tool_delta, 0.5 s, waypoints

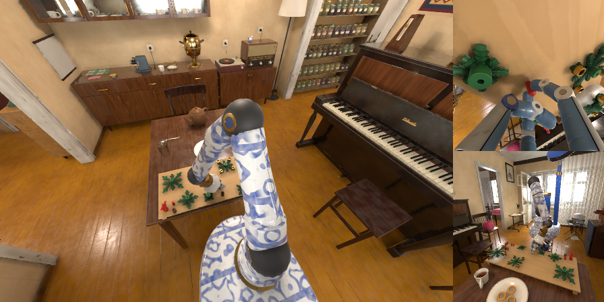R -43 721 409, 29 91 31, 62 -42 66, 20, tips 0 29 102, 12 6 147, -11 5 148. Base. Head -18 47. Camera 778, 0 73 68, 100 0 0

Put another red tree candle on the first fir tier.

R500503493500500500485t500500500i488498495m511498495 B500500500
